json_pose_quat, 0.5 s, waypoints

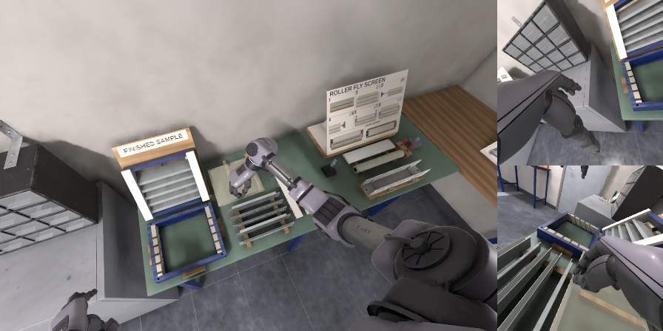R 468 -300 90, -17 16 -97, 44 90 7, 0, tips 15 41 124, 21 54 125, 5 53 125, -12 41 57, -27 39 53. L 469 222 217, 0 0 -100, -100 0 0, 96, tips 15 12 123, 26 -105 124, 5 -106 125, -16 -106 122, -40 -102 103. Base. Head -48 58. Camera 206 -51 887, 35 -39 -85, -74 -67 0
{"right": {"position": [0.468, -0.300, 0.090], "rotation": [0.102, -0.221, -0.968, -0.058], "gripper": 0.000, "thumb": [0.015, 0.041, 0.124], "index": [0.021, 0.054, 0.125], "middle": [0.005, 0.053, 0.125], "ring": [-0.012, 0.041, 0.057], "little": [-0.027, 0.039, 0.053]}, "left": {"position": [0.469, 0.222, 0.217], "rotation": [0.001, 0.707, -0.707, 0.000], "gripper": 0.096, "thumb": [0.015, 0.012, 0.123], "index": [0.026, -0.105, 0.124], "middle": [0.005, -0.106, 0.125], "ring": [-0.016, -0.106, 0.122], "little": [-0.040, -0.102, 0.103]}, "base": [0.000, 0.000, 0.000], "head": [-0.838, 1.013]}

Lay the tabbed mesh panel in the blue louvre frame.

{"right": {"position": [0.393, -0.278, 0.152], "rotation": [0.103, -0.225, -0.967, -0.059], "thumb": [0.019, 0.067, 0.111], "index": [0.020, 0.041, 0.119], "middle": [0.005, 0.040, 0.118], "ring": [-0.011, 0.041, 0.057], "little": [-0.027, 0.039, 0.051]}, "left": {"rotation": [0.000, 0.707, -0.707, 0.000]}, "head": [-0.836, 1.013]}
